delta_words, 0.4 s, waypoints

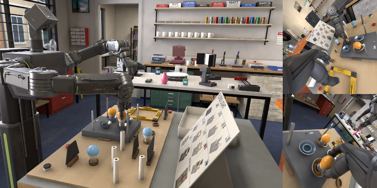R -83 357 937, 2 100 2, -8 -1 100, 37, tips 13 14 104, 20 63 105, 5 63 105, -8 36 47, -18 35 43. L -73 228 1215, 0 100 -1, -54 0 84, 49, tips 13 -9 104, 20 -70 105, 5 -70 106, -8 -34 55, -18 -32 50. Base. Camera 476, 1 26 97, 100 -3 0

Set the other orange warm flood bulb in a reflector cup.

R down 8 tipaway 0 close 15t501515497i499492499m500492498r500499501l500500500 L right 0 open 1t500500500i500500500m500500500r500500500l500500500 B500500500
